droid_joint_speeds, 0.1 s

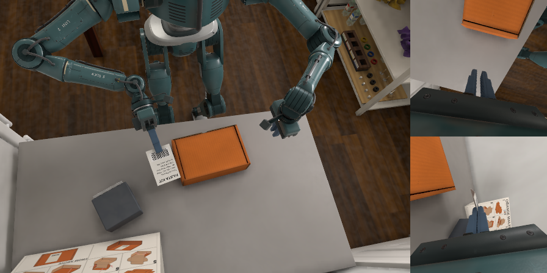R joints 60 66 -88 132 -14 -59 4, 499 -214 179, 95 13 -27, 27 2 96, 0. L joints 74 33 -67 86 75 -103 -41, 523 177 158, 1 0 -100, -100 -1 -1, 10. Torso joints 416. Base. Camera 814 -226 1035, -35 18 -92, 27 96 8

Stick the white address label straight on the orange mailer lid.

[-0.24, -1.01, -0.02, -0.11, -0.21, -1.05, -0.14, 1.00, 0.02, -0.49, -0.08, -0.34, -0.13, 0.06, 0.15, 0.91, 0.000, 0.000, 0.000, 0.00]
